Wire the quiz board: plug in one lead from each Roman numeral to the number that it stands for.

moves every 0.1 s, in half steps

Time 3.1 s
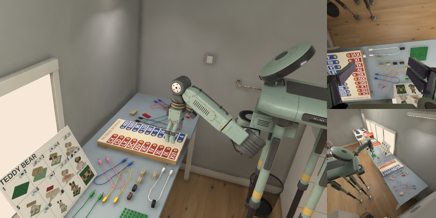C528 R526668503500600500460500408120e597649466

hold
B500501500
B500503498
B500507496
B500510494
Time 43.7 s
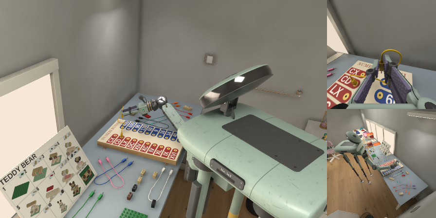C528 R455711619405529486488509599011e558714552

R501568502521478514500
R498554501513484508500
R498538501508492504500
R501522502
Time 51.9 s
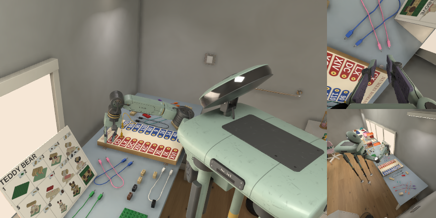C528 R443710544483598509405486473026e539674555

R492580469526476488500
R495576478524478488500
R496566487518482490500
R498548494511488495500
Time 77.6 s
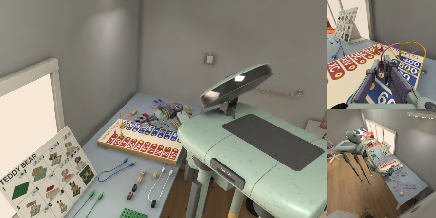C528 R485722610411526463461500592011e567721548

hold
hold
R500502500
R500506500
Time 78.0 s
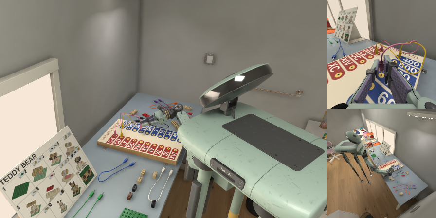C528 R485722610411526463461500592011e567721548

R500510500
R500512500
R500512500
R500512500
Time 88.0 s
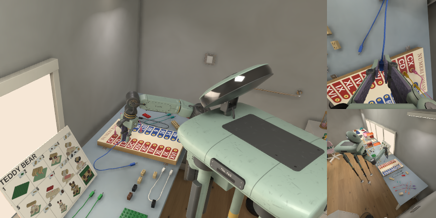C528 R464707552484599505422484561011e562668555

R502442575480520531500
R502462575482520531500
R502480573484520530500
R502494573482520531500
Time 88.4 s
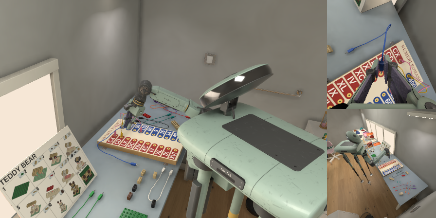C528 R465698567462593496436478574011e571675554

R502502573482520531500
R502504568482520529500
R503504558482520529500
R503504549482520531500
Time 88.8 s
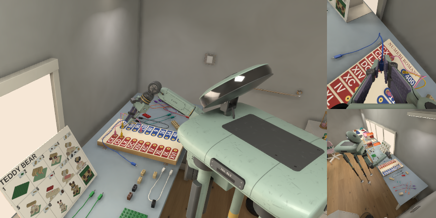C528 R466698582443581491453477585011e576686554

R503504537482520531500
R503504524482520531500
R504504511482520529500
R504506505482520529500
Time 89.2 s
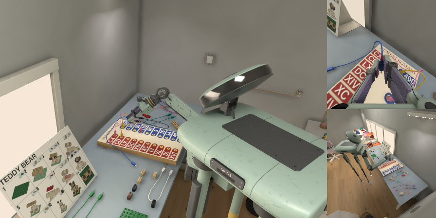C528 R466699587425565491471480594011e582699551

R502510499482518531500
R502520499482518531500
R502538499480520531500
R501556497482520529500
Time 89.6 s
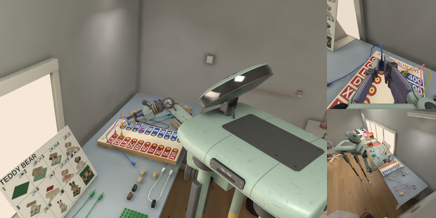C528 R467702587413548494486487598011e588715544

R501568497482518529500
R501574497483518526500
R501566497486514521500
R501548497493508513500
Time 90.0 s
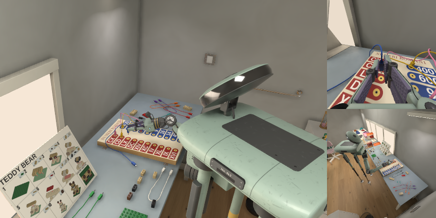C528 R467718587404528502502499600011e590736532

R502530499497504505500
R500516500
hold
hold
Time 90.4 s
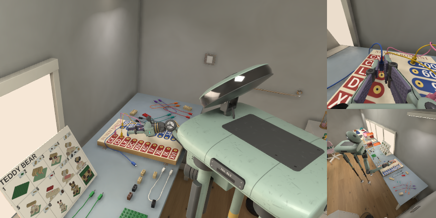C528 R467722587403526504504500600011e589740529

hold
R500502500
R501508502
R501512502
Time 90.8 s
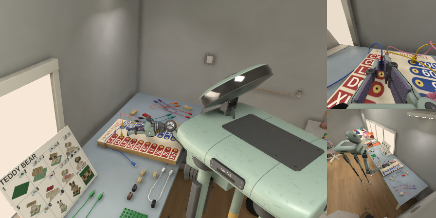C528 R467723587403526504504500600011e589740529

R500512500
R500512500
R500512500499500498500
R500512500
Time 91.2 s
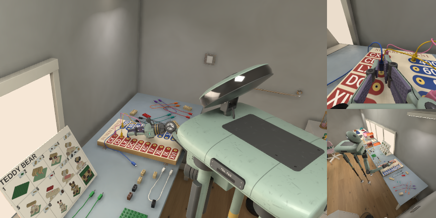C528 R467725587403526504504501600011e589741528

R500514500
R500516500
R499516498501498496500
R497518499
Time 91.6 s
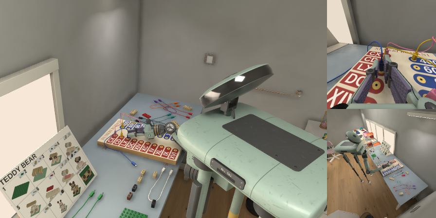C528 R467727587403526504504500600011e589742527

R498522501498500494500
R498526501498500492500
R498526501
R497526499500500492500
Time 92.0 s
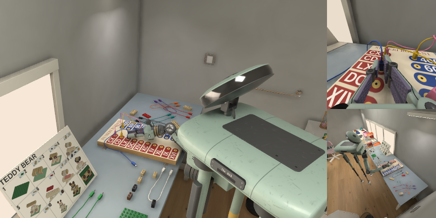C528 R467728587404526504504500600011e589742527

R496532499499500490500
R496536499
R496542499496498489500
R494544500496498487500
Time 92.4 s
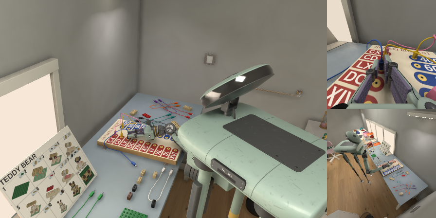C528 R467729587404527504504499600011e589743527

R499504503499500498500
R498504501497500499500
hold
R498504501
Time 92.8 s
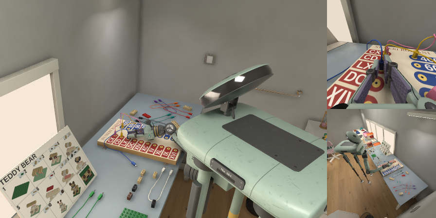C528 R467729587404527504504500600011e589742527

hold
hold
R498504501499498498500
hold
hold
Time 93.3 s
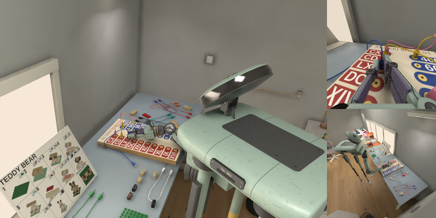C528 R467729587404527503503500600011e589742527

R500500500500500500500
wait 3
R500500500500500500515
hold
hold
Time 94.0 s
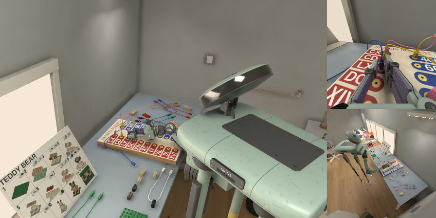C528 R467729587404527503503500600020e589742527

hold
hold
R510490499499500498500
R523478499499500496500
